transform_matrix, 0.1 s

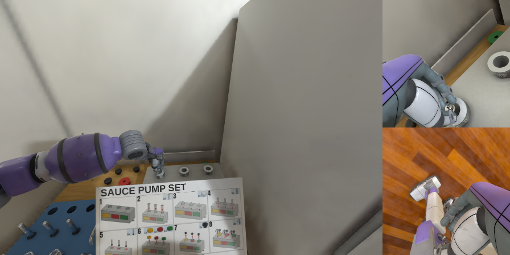R -28 -214 491, 75 43 -50, -60 12 -79, 30, tips 15 25 124, 21 69 125, 4 69 126, -12 70 122. L 557 240 939, 0 0 -100, -100 -2 0, 8, tips 14 -33 124, 24 -56 125, 6 -56 125, -11 -43 55. Base. Camera 173 18 1354, 88 17 -45, 20 -98 0
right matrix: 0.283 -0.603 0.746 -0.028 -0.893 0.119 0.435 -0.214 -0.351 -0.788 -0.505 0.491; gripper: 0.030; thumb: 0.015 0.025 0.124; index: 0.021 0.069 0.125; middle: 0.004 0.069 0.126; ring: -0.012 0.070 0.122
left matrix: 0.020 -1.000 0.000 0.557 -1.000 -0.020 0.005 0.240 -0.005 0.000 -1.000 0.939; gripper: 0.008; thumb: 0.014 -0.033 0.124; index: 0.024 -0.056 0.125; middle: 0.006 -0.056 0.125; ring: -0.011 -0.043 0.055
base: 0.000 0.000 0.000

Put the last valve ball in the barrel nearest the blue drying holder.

left matrix: 0.020 -1.000 -0.004 0.557 -1.000 -0.020 0.004 0.240 -0.004 0.004 -1.000 0.942; thumb: 0.014 -0.032 0.124; index: 0.024 -0.057 0.125; middle: 0.006 -0.057 0.125; ring: -0.010 -0.043 0.056
